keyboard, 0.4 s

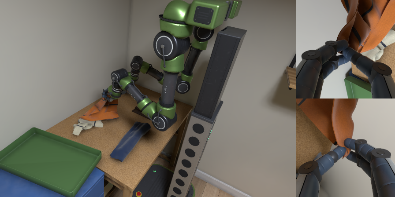R -118 693 1282, -70 68 23, -71 -69 -12, 0, tips 0 -8 147, 12 6 148, -12 7 147. L -189 686 1086, -56 63 54, 45 77 -44, 0, tips 0 4 145, 12 -5 148, -12 0 145. Base. Camera 939, 7 52 85, 99 -13 0

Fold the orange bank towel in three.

R> d8 r43 w43 k5 e7 j9 L> a6 r40 w47 i4 q1 j4
